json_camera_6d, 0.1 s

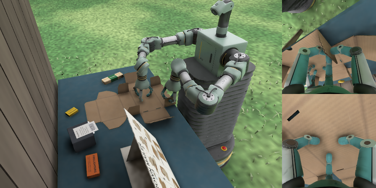R 10 23 1368, 3 80 60, 75 39 -54, 53, tips 0 -35 135, 30 17 134, -30 17 135. L 172 41 1264, -16 83 54, 32 56 -76, 4, tips 0 12 133, 7 -5 134, -8 -5 133. Base. Camera 853, -3 -79 -61
{"right": {"position": [0.010, 0.023, 1.368], "rotation": [0.663, -0.466, 0.586, 0.748, 0.386, -0.540], "gripper": 0.053, "thumb": [0.000, -0.035, 0.135], "index": [0.030, 0.017, 0.134], "middle": [-0.030, 0.017, 0.135]}, "left": {"position": [0.172, 0.041, 1.264], "rotation": [0.936, -0.052, 0.349, 0.316, 0.562, -0.764], "gripper": 0.004, "thumb": [0.000, 0.012, 0.133], "index": [0.007, -0.005, 0.134], "middle": [-0.008, -0.005, 0.133]}, "base": [0.000, 0.000, 0.000]}

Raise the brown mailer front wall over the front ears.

{"right": {"position": [0.011, 0.033, 1.377], "rotation": [0.662, -0.472, 0.582, 0.749, 0.385, -0.540], "gripper": 0.054, "thumb": [0.000, -0.035, 0.137], "index": [0.029, 0.017, 0.137], "middle": [-0.031, 0.017, 0.138]}, "left": {"position": [0.160, 0.041, 1.259], "rotation": [0.949, -0.202, 0.243, 0.315, 0.566, -0.762], "gripper": 0.000, "thumb": [0.000, 0.004, 0.129], "index": [0.000, 0.000, 0.126], "middle": [-0.001, -0.001, 0.127]}, "base": [0.000, 0.000, 0.000]}
